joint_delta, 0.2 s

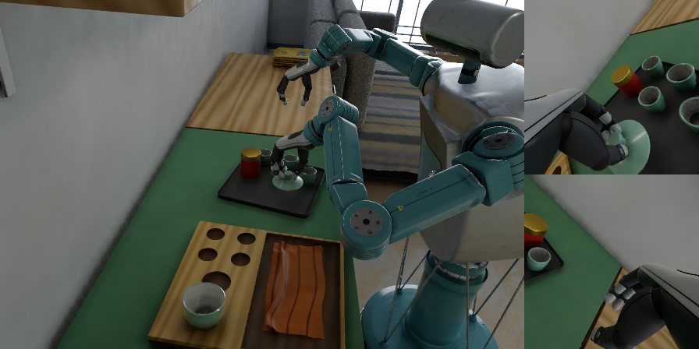R joints 113 68 -83 125 -111 80 -122, 530 -280 151, 0 0 -100, 100 0 0, 39, tips 15 20 125, 21 74 125, 4 74 125. L joints 79 26 -56 120 43 -99 53, 528 63 90, 0 0 -100, -95 32 0, 15, tips 15 -31 124, 22 -62 125, 4 -60 125. Torso joints 155. Base. Camera 539 1007 659, 5 -85 -52, -99 -10 6

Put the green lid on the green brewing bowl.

R500499500500500500501499t500500500i500499500m500500500 L539520551493564473470486t501487496i499508497m500504498 B500500500
